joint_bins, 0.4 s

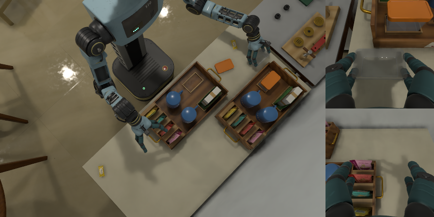R joints 14 18 13 129 22 -99 91, 517 -328 1003, 71 0 -71, 0 -100 0, 112, tips 18 -64 132, 19 65 131, -19 64 131, -19 -64 131. L joints 15 19 13 85 26 -63 74, 604 411 816, 67 -1 -74, -1 -100 0, 92, tips 19 54 132, 19 -54 132, -19 -55 132, -19 54 132. Torso joints 683. Base. Camera 569 -303 2021, -11 10 -99, 70 71 -1

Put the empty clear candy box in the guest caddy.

128 128 128 128 128 128 128 255 128 128 128 128 128 128 128 128 128 128 128 128 129 129 128 132 127 124 130 170 128 127 128 128 129 128 128 130 128 128 126 128 128 128 128 128
